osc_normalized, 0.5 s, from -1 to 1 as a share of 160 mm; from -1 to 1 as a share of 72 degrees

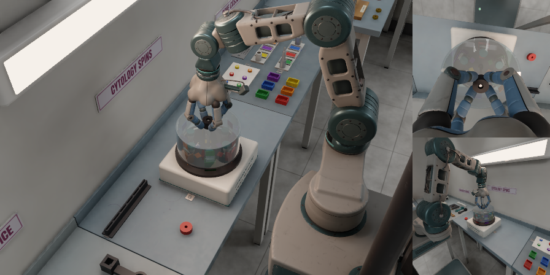R 452 -109 203, 0 0 -100, 62 78 0, 26, tips 0 -23 156, 21 0 157, 0 22 157, -24 0 156. Base. Camera 25 736 1055, 33 -64 -69, -89 -45 -1

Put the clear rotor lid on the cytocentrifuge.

[0.002, -0.002, -0.097, 0.000, 0.000, 0.000, 0.85, 0.000, -0.126, 0.067, 0.190, 0.000, 0.131, 0.000, 0.190, 0.125, -0.179, 0.000, 0.115, 0.000, 0.000, 0.000]
